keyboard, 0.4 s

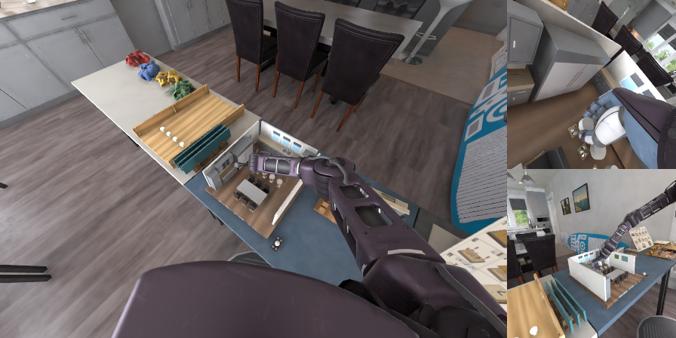R 22 664 427, 1 100 0, 20 0 98, 18, tips 12 22 105, 21 52 106, 6 53 106, -8 35 47, -18 35 43. Base. Head 10 58. Camera 734, 0 85 53, 100 0 0

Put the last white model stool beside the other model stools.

> f1 z17 thumb -1 -12 0 index 1 13 0 middle 0 13 0 ring 0 0 2 little 0 -2 2
